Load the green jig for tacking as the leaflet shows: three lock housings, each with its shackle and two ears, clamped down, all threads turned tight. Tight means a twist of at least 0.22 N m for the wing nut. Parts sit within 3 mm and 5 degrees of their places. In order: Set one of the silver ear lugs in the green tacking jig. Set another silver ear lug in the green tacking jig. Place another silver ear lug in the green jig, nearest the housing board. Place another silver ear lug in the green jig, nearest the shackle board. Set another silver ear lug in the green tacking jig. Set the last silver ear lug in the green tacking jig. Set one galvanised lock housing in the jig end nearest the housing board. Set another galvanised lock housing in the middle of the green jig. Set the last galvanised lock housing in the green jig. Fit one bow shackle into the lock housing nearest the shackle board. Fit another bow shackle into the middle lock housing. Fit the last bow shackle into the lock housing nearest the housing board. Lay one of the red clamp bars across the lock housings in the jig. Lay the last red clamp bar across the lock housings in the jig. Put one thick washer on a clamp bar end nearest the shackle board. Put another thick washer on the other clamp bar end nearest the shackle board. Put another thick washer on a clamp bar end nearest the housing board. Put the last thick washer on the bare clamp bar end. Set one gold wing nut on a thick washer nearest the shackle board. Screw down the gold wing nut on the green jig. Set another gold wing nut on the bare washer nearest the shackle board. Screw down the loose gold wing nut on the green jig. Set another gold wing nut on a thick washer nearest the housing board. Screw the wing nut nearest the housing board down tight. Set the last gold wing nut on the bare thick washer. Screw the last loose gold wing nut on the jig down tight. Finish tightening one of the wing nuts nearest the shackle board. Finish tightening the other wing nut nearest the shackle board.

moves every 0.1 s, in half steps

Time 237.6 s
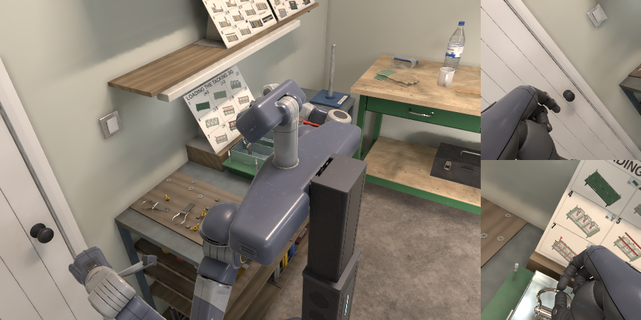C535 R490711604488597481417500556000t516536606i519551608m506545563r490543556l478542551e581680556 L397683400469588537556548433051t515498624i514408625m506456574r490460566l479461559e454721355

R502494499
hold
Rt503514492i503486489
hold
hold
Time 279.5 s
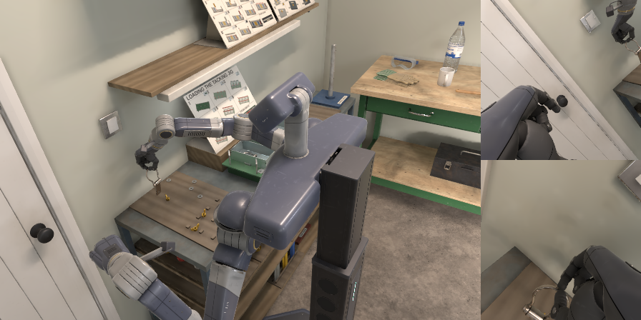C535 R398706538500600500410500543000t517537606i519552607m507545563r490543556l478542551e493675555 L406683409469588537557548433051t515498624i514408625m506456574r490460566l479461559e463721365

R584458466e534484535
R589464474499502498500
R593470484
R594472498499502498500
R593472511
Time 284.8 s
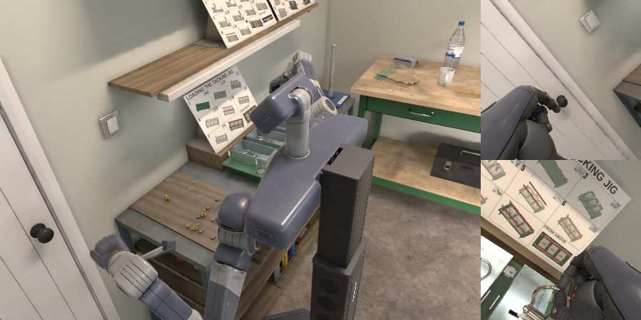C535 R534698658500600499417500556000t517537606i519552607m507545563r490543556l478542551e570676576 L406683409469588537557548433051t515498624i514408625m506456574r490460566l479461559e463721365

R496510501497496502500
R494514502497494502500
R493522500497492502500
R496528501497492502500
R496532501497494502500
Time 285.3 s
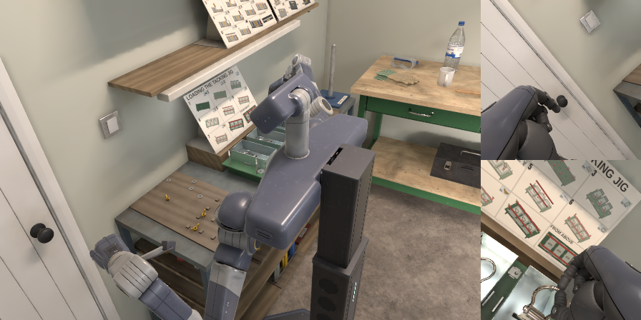C535 R532704658498600496414500551000t517537606i519552607m507545563r490543556l478542551e566675577 L406683409469588537557548433051t515498624i514408625m506456574r490460566l479461559e463721365

R496530501500496503500
R499526498
R500522497500500500500
R502514496
R500508497
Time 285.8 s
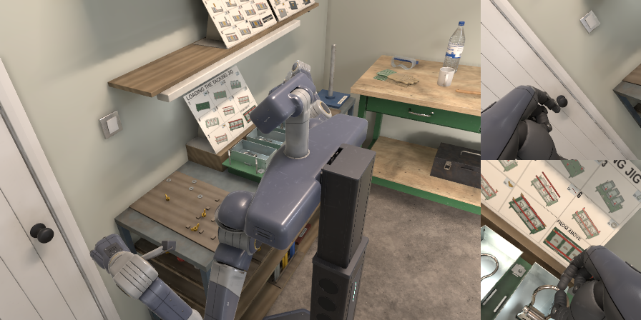C535 R531711658497600495413500550000t517537606i519552607m507545563r490543556l478542551e566679577 L406683409469588537557548433051t515498624i514408625m506456574r490460566l479461559e463721365

hold
R500498497
hold
hold
R502498499
hold
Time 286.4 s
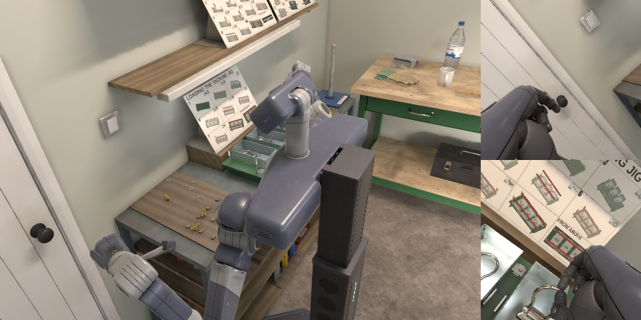C535 R532712659497600495413500550000t517537606i519552607m507545563r490543556l478542551e566680577 L406683409469588537557548433051t515498624i514408625m506456574r490460566l479461559e463721365

hold
R502498499
hold
R502498499
hold
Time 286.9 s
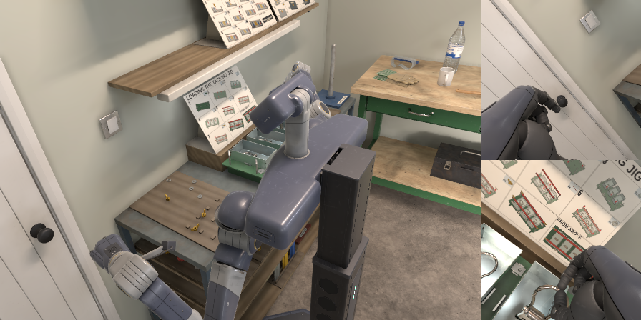C535 R532712659497600495413500550000t517537606i519552607m507545563r490543556l478542551e565679578 L406683409469588537557548433051t515498624i514408625m506456574r490460566l479461559e463721365

hold
R500498497t504516490i503488492
hold
hold
R500502497
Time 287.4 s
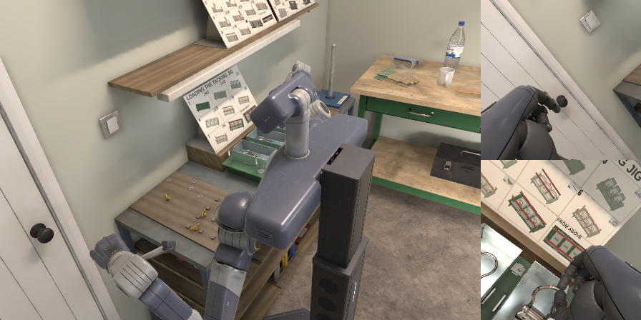C535 R532712659497600496413500550000t518537606i519552607m507545563r490543556l478542551e565679578 L406683409469588537557548433051t515498624i514408625m506456574r490460566l479461559e463721365

R499506498
R500508500
R502508499
R500508497
R502508496
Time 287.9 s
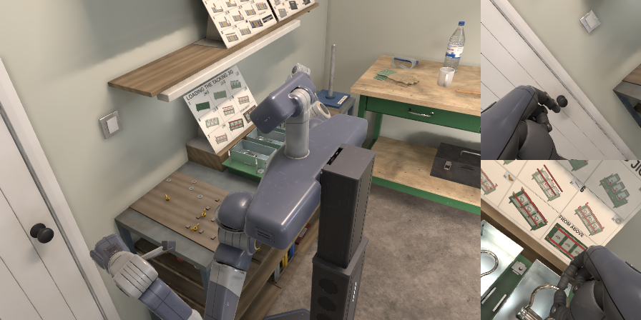C535 R531715659497600495413500550000t518537606i519552608m507545563r490543556l478542551e565680578 L406683409469588537557548433051t515498624i514408625m506456574r490460566l479461559e463721365

hold
hold
hold
R497498502
R492498506
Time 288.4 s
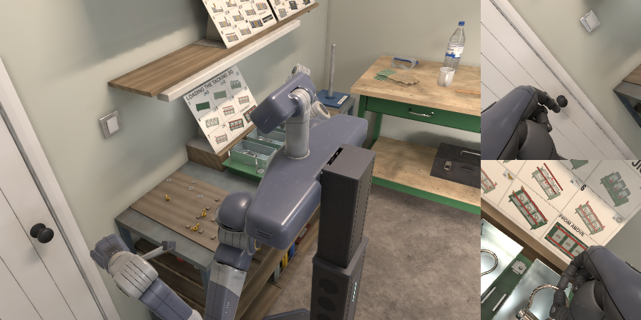C535 R531715660497600495413500550000t519537606i519552608m507545563r490543556l478542551e565680578 L406683409469588537557548433051t515498624i514408625m506456574r490460566l479461559e463721365

R489498505
R492498506
R497498502
hold
hold
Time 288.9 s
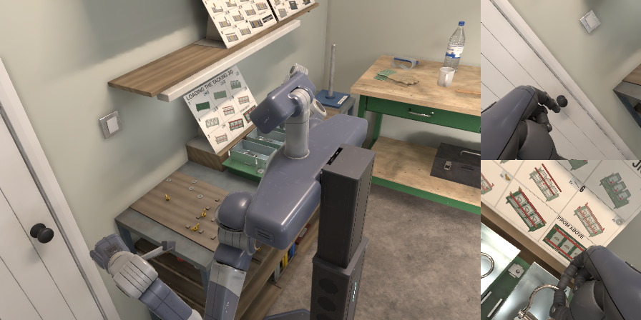C535 R529715661497600495413500550000t519537606i519552608m507545563r490543556l478542551e561678578 L406683409469588537557548433051t515498624i514408625m506456574r490460566l479461559e463721365

hold
hold
R500492497
R500484497
R500480497
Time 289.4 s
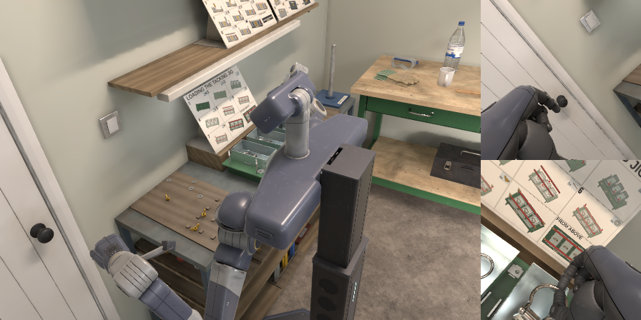C535 R530714661497600495413500550000t519537606i519552608m507545563r490543556l478542551e561677579 L406683409469588537557548433051t515498624i514408625m506456574r490460566l479461559e463721365

R500480497t502515491
R500486497
hold
hold
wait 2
R499496496 B500498500
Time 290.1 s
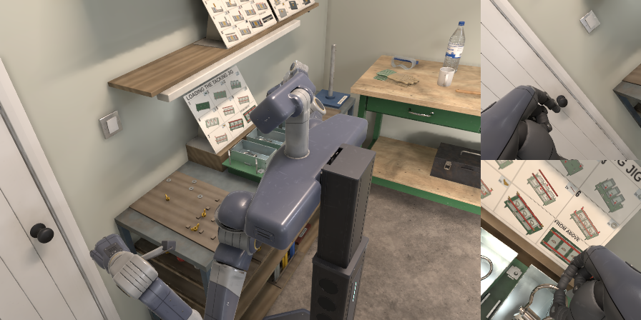C535 R529712661497600495413500550000t519537606i519552608m507545563r490543556l478542551e560675579 L406683409469588537557548433051t515498624i514408625m506456574r490460566l479461559e463721365

R497496492 B500497500
R498498490 B500495500
R496500488 B500494500
R492498486 B500492500
R491498484 B500491500
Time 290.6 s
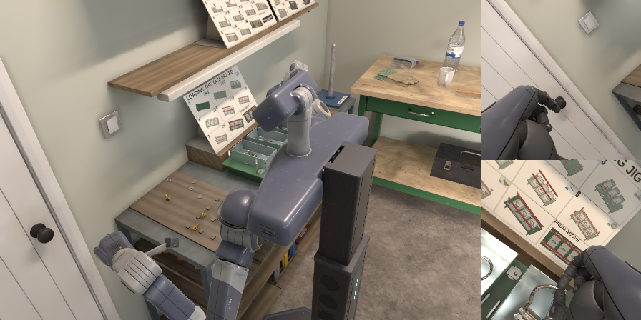C535 R529711661497600496413500550000t519537606i519552608m507545563r490543556l478542551e565680580 L407683412469588537557548433051t515498624i514408625m506456574r490460566l479461559e464721367

R489498481 B500490500
R487498478498498501500e515516494 B500489500
R488498476e517514493 B500487500
R486498476e516518491 B500486500
R486500476 B500486500
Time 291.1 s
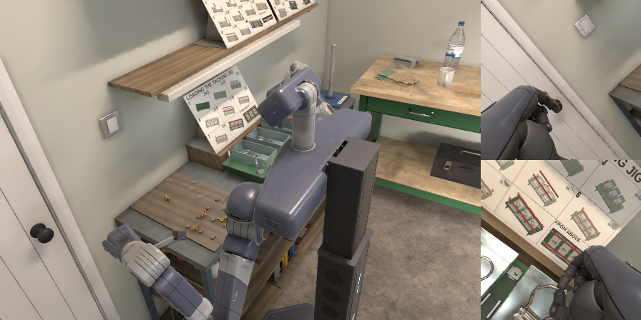C535 R529711661497600495413500549000t519537606i519552608m507545563r490543556l478542551e574685584 L412683417469588537557548433051t515498624i514408625m506456574r490460566l479461559e468721373

R484498474 B500485500
R482496471 B500484500
R482498471 B500484500
R483498473t501515490 B500484500
R482498471 B500484500
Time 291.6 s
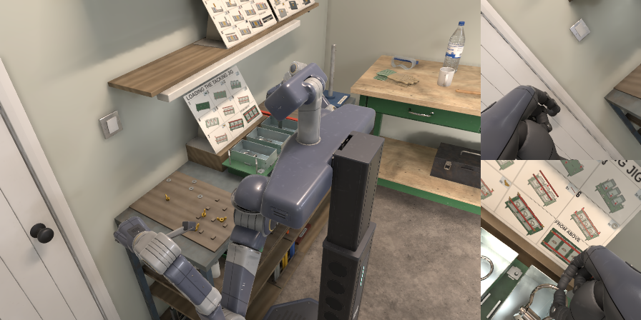C535 R529711661497600495413500549000t519537606i519552608m507545563r490543556l478542551e582691588 L417683425469588537557548433051t515498624i514408625m506456574r490460566l479461559e473721380

R482498471 B500483500
R484498470 B500483500
R485498471 B500484501
R484498474 B500485501
R483496473e507506495 B500485500
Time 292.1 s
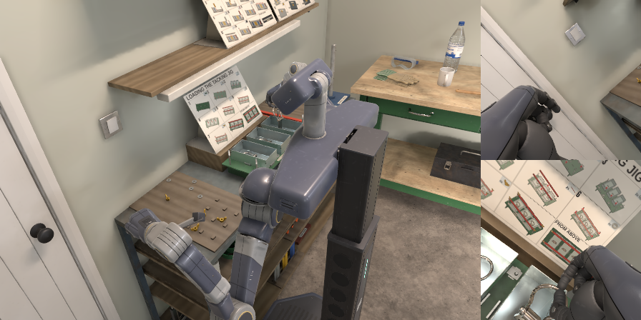C535 R529712661497600495413500549000t519537606i519552608m507545563r490543556l478542551e588696594 L421683431469588537557548433051t515498624i514408625m506456574r490460566l479461559e478721387

R483496473e508506494 B500486500
R486498476 B500487500
R487498478 B500487500
R488496479 B500488500
R490498482 B500490500
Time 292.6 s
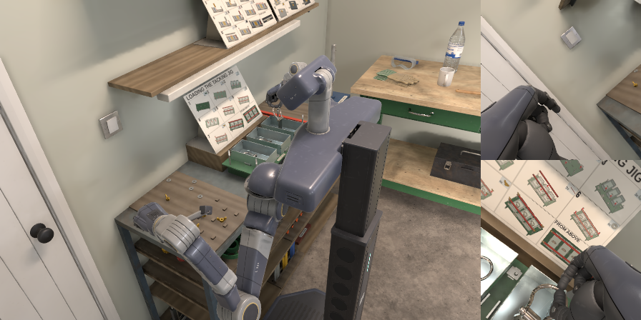C535 R529711661497600495413500549000t519537606i519552608m507545563r490543556l478542551e594698599 L425683437469588537557548433051t515498624i514408625m506456574r490460566l479461559e483721393

R491498484 B500492500
R491496484 B500493500
R494496487 B500494500
R496498491 B500495500
R498498494
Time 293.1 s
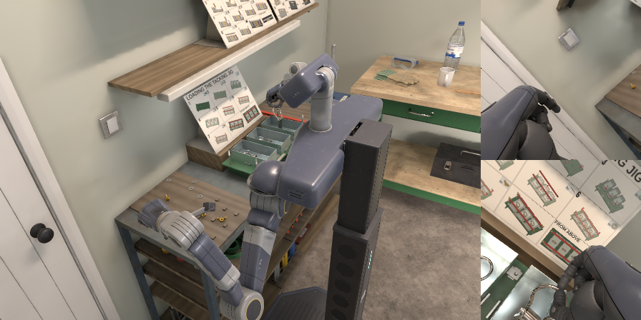C535 R529712661497600495413500549000t519537606i519552608m507545563r490543556l478542551e596699601 L427683440469588537557548433051t515498624i514408625m506456574r490460566l479461559e485721396

hold
hold
R501496494500498500500
R502498496500496500500
R505500497500494500500
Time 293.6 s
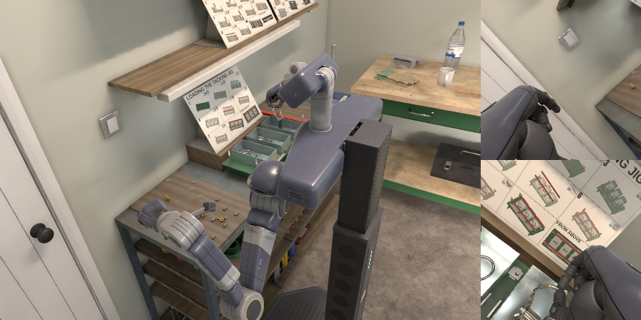C535 R529712661497600495412500548000t519537606i519552608m507545563r490543556l478542551e596699601 L427683440469588537557548433051t515498624i514408625m506456574r490460566l479461559e485721396

R505502497500494500500
R507502495500492500500
R505500494500492500500
R504500495500494500500
R503500498500496500500
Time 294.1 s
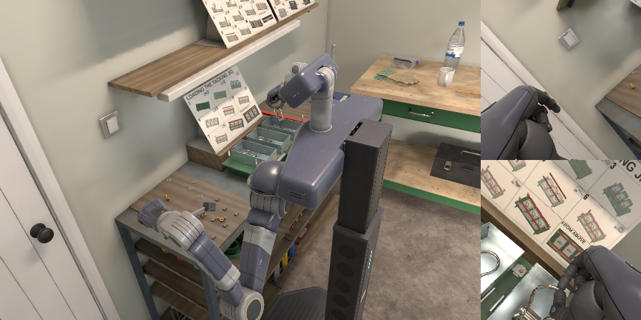C535 R530713660497600495409500542000t519537606i519552608m507545563r490543556l478542551e596700601 L427683440469588537557548433051t515498624i514408625m506456574r490460566l479461559e485721396

R503498498t500514491i503487491
hold
hold
hold
R502502499
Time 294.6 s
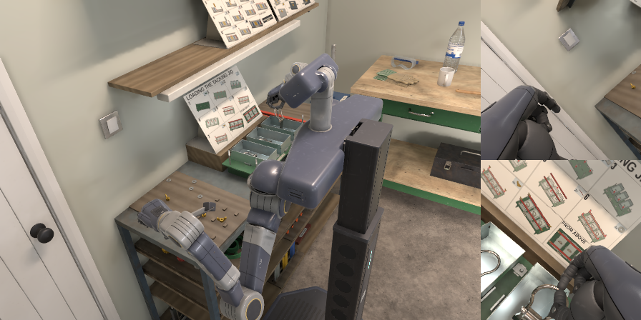C535 R531713660497600495409500541000t518537606i519552608m507545563r490543556l478542551e596700601 L427683440469588537557548433051t515498624i514408625m506456574r490460566l479461559e485721396

R502506499
R503510498
R503510498
R502508499
R502508499
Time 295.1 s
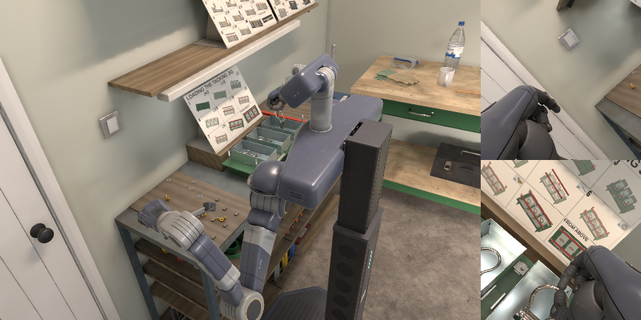C535 R531715660497600495409500541000t518537606i519552608m507545563r490543556l478542551e596701600 L427683440469588537557548433051t515498624i514408625m506456574r490460566l479461559e485721396

R502506499
hold
hold
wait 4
R502500499
hold
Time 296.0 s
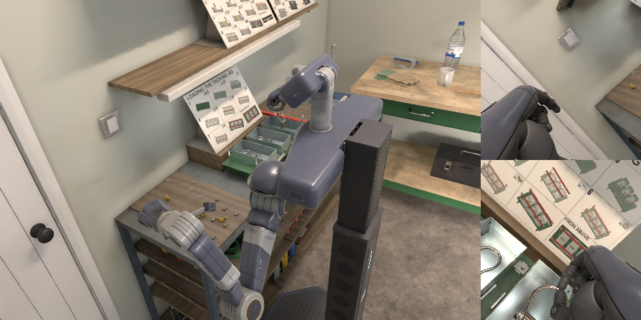C535 R531716660497600495409500541000t518537606i519552608m507545563r490543556l478542551e596702600 L427683440469588537557548433051t515498624i514408625m506456574r490460566l479461559e485721396

hold
hold
R497498502
R493498505
R489498505
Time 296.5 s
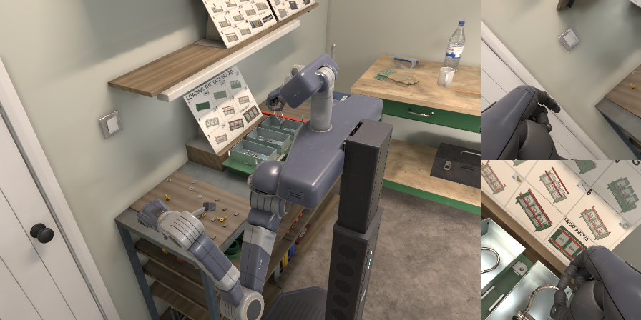C535 R530716661497600495409500541000t518537606i519552608m507545563r490543556l478542551e595701601 L427683440469588537557548433051t515498624i514408625m506456574r490460566l479461559e485721396

R491498504
R494500502
hold
hold
hold
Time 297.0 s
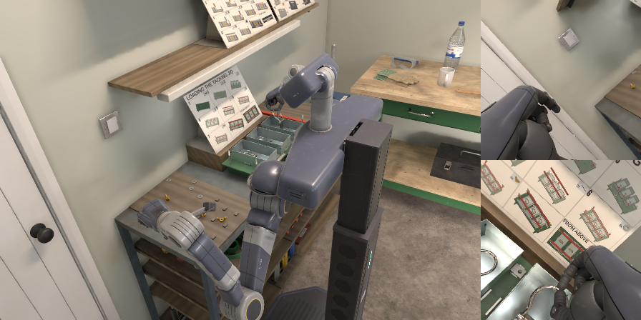C535 R528716662497600495409500541000t518537606i519552608m507545563r490543556l478542551e594701601 L427683440469588537557548433051t515498624i514408625m506456574r490460566l479461559e485721396

R503492498
R502484499
R502480499
R500480497
hold
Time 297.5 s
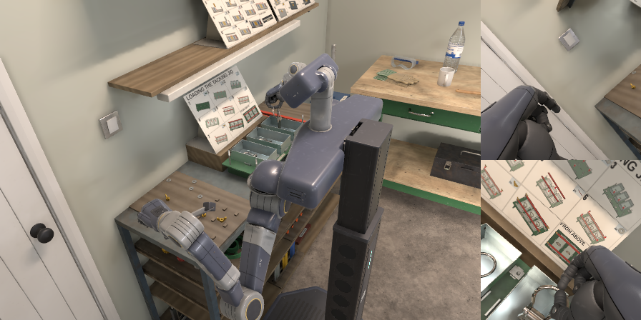C535 R528713662497600495409500541000t517537606i519552608m507545563r490543556l478542551e594699602 L427683440469588537557548433051t515498624i514408625m506456574r490460566l479461559e485721396

hold
hold
hold
hold
hold
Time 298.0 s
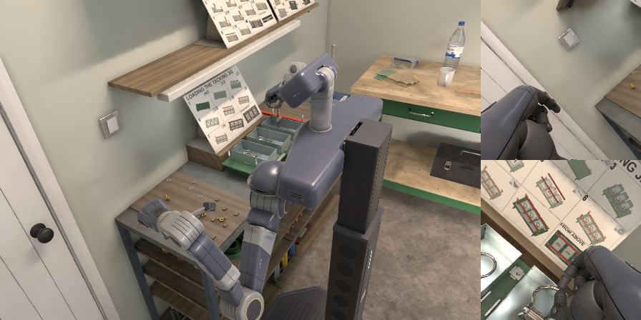C535 R528713662497600495409500541000t517537606i519552608m507545563r490543556l478542551e594699602 L427683440469588537557548433051t515498624i514408625m506456574r490460566l479461559e485721396

hold
hold
hold
hold
hold
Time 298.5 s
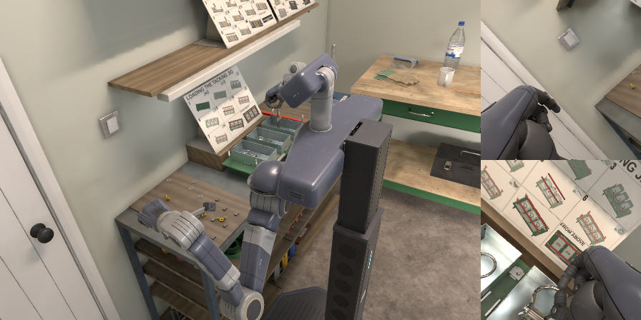C535 R528713662497600495409500541000t517537606i519552608m507545563r490543556l478542551e594699602 L427683440469588537557548433051t515498624i514408625m506456574r490460566l479461559e485721396

hold
hold
hold
hold
hold
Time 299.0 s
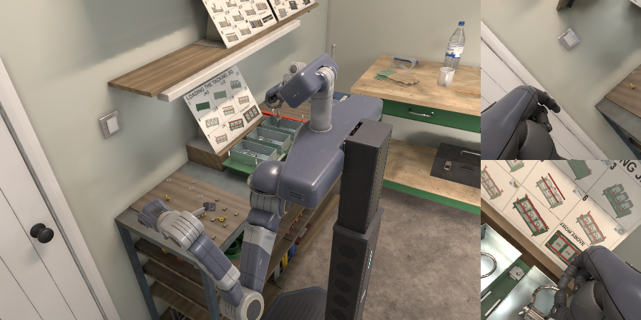C535 R528713662497600495409500541000t517537606i519552608m507545563r490543556l478542551e594699602 L427683440469588537557548433051t515498624i514408625m506456574r490460566l479461559e485721396

hold
hold
hold
hold
hold
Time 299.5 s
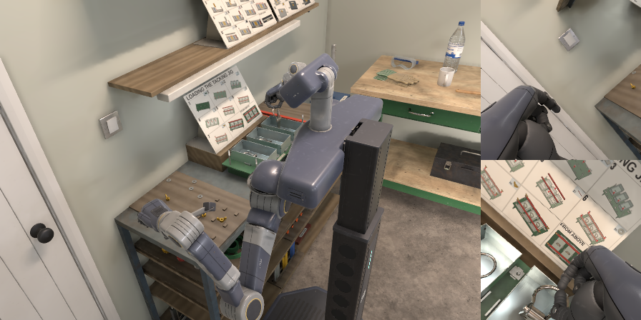C535 R528713662497600495409500541000t517537606i519552608m507545563r490543556l478542551e594699602 L427683440469588537557548433051t515498624i514408625m506456574r490460566l479461559e485721396

hold
hold
hold
hold
hold
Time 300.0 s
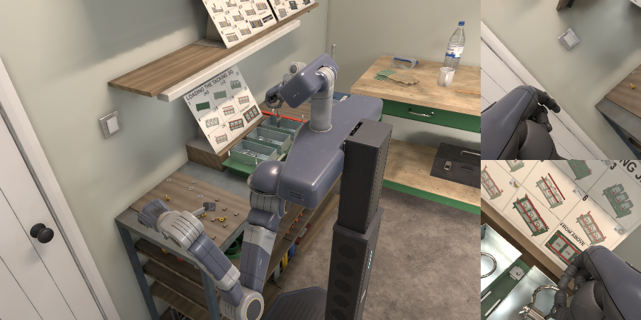C535 R528713662497600495409500541000t517537606i519552608m507545563r490543556l478542551e594699602 L427683440469588537557548433051t515498624i514408625m506456574r490460566l479461559e485721396

hold
hold
hold
hold
hold
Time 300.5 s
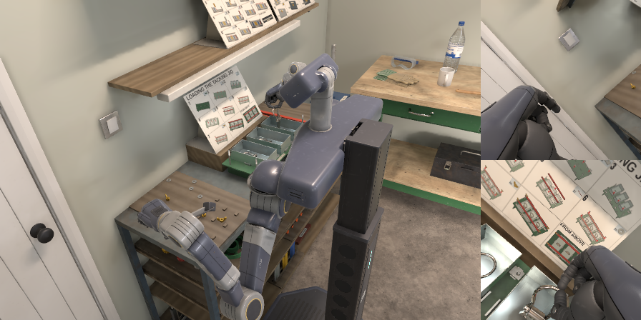C535 R528713662497600495409500541000t517537606i519552608m507545563r490543556l478542551e594699602 L427683440469588537557548433051t515498624i514408625m506456574r490460566l479461559e485721396

hold
hold
hold
hold
hold
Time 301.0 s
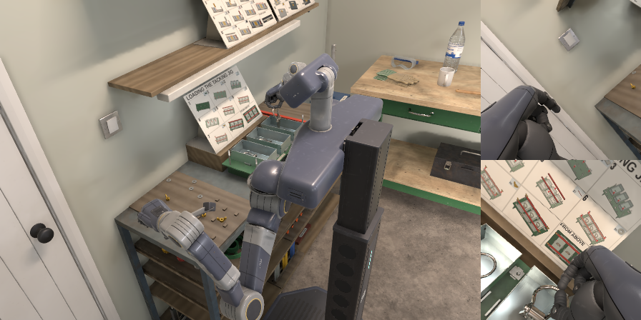C535 R528713662497600495409500541000t517537606i519552608m507545563r490543556l478542551e594699602 L427683440469588537557548433051t515498624i514408625m506456574r490460566l479461559e485721396

hold
hold
hold
R505496497
R507496495500502500500
